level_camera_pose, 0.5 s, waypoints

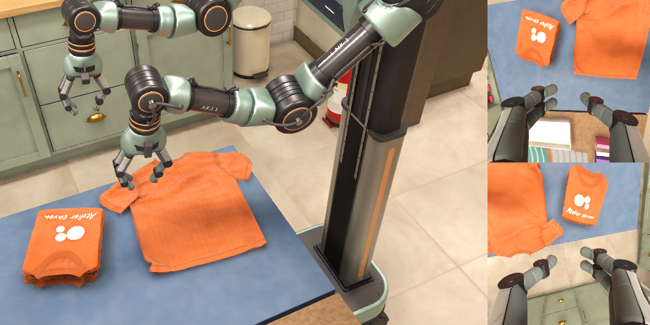R -382 827 1081, -12 99 -10, -93 -15 -34, 34, tips 0 -26 145, 12 25 147, -12 25 147. L -209 827 831, -15 99 2, 93 14 34, 34, tips 0 26 146, 12 -25 147, -12 -25 147. Base. Camera 1162, 0 68 73, 100 -1 0
R404707520488599490407485466034t500500500i500500500m500500500 L448707458485599502593514534034t500500500i500500500m500500500 B500500500

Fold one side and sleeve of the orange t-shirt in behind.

R405739520 L448739458t500499500
